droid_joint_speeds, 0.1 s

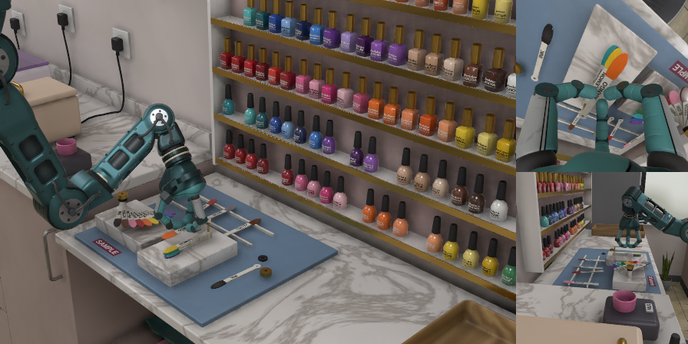R joints 15 13 110 -44 -112 -117, 404 -163 892, 0 0 -100, 17 99 0, 11, tips 0 -17 137, 10 6 136, -12 7 136. Torso joints 696. Base. Camera -672 -1148 1709, 73 53 -43, 59 -81 -1

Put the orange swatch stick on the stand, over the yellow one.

[0.00, -0.01, -0.03, 0.01, 0.03, 0.03, 0.94, 0.000, 0.000, 0.000, 0.000, 0.000, 0.000, 0.000, 0.000, 0.000, 0.000, 0.000, 0.000, 0.00]
